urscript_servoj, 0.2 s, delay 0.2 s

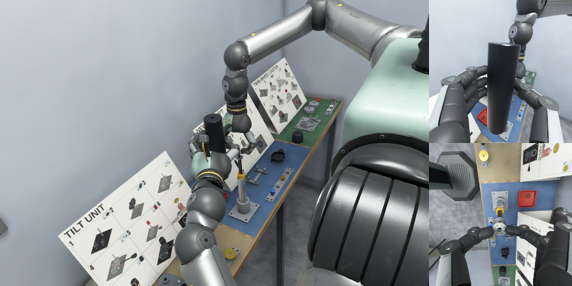R joints 107 39 -112 108 -71 10 155, 509 -181 276, 0 7 -100, 100 5 0, 17, tips 0 -20 129, 23 93 137, 0 15 130, -23 92 138. L joints 2 22 -15 133 -42 -15 132, 476 -30 418, 51 -86 0, -86 -51 0, 42, tips 0 31 144, 23 -28 146, 0 -29 146, -23 -29 146. Torso joints 826. Base. Camera 71 464 828, 53 -65 -54, -81 -57 -12
servoj([1.8651, 0.6841, -1.9569, 1.8853, -1.2438, 0.1802, 2.7106]) # right
rq_move(220) # right
set_thumb([0.000, -0.020, 0.129]) # right
set_index([0.023, 0.093, 0.137]) # right
set_middle([0.000, 0.015, 0.130]) # right
set_ring([-0.023, 0.092, 0.138]) # right
servoj([0.0432, 0.3920, -0.2592, 2.3296, -0.7263, -0.2584, 2.3097]) # left
rq_move(169) # left
set_thumb([0.000, 0.031, 0.144]) # left
set_index([0.023, -0.028, 0.146]) # left
set_middle([0.000, -0.029, 0.146]) # left
set_ring([-0.023, -0.029, 0.146]) # left
set_torso([0.826])
set_base([0.000, 0.000, 0.0000])

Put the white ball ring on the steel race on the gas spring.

servoj([1.8444, 0.6841, -1.9631, 1.8798, -1.2313, 0.1612, 2.7046]) # right
rq_move(227) # right
set_thumb([0.000, -0.018, 0.128]) # right
set_index([0.023, 0.094, 0.136]) # right
set_middle([0.000, 0.013, 0.130]) # right
set_ring([-0.023, 0.097, 0.134]) # right
servoj([0.0437, 0.3922, -0.2593, 2.3305, -0.7260, -0.2586, 2.3105]) # left
rq_move(199) # left
set_thumb([0.000, -0.009, 0.127]) # left
set_index([0.023, -0.003, 0.138]) # left
set_middle([0.000, -0.005, 0.139]) # left
set_ring([-0.023, -0.003, 0.137]) # left
set_base([0.000, 0.000, 0.0003])
